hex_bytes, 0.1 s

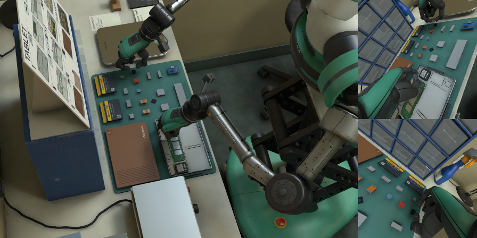R -132 1342 1146, 1 100 0, -97 1 -24, 8, tips 17 31 107, 18 64 108, 7 43 74, -10 40 66, -21 39 60. L 15 1343 897, 14 99 -4, 95 -14 -28, 0, tips 32 -78 94, 29 -109 122, 5 -41 64, -10 -38 59, -22 -37 55. Base. Camera 1370, 1 82 58, 100 -1 0

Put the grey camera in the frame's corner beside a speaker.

800800800800800800EB68008008008008008008008008008008008008008008007FB80B7C2800800800FFF800800800800800800800800800800800800800800800800800800
